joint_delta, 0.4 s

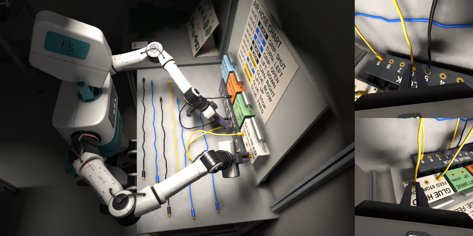R joints 116 53 -109 80 -77 45 -144, 694 -285 198, 70 31 -64, -1 91 42, 13. L joints 101 10 -111 76 -119 42 -82, 693 -43 68, 71 -29 -64, -1 91 -42, 13. Torso joints 247. Base. Camera 374 -656 1037, 6 58 -82, 100 -10 0

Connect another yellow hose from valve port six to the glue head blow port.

R498499501498499498499512 L498497501491504497493512 B500500500
